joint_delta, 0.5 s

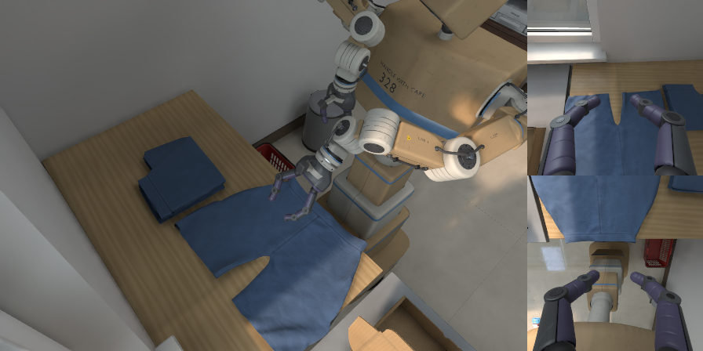R joints 132 3 -103 102 -70 38 -78, 323 -67 381, 0 0 -100, -2 -100 0, 45, tips 0 -31 146, 0 31 147. L joints 90 0 -56 53 -75 -49 -148, 633 62 400, 70 -10 -71, -5 -99 10, 44, tips 0 31 146, 0 -30 147. Torso joints 588. Base. Camera 988 383 1157, -40 -44 -80, -78 62 4

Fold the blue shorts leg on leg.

R497501508496488499494501t500500500i500500500 L513503478502497520518501t500500500i500500500 T488 B500500500
